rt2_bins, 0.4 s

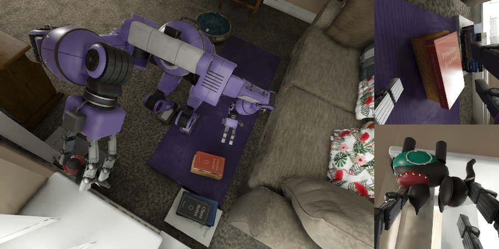R 750 54 972, 71 3 -70, 5 99 10, 82. L 81 407 179, 80 21 -56, 54 15 83, 104. Camera 764 274 1446, -45 -12 -88, -47 87 13

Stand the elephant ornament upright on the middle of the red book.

0 78 148 84 127 127 161 112 128 128 128 128 128 128 47
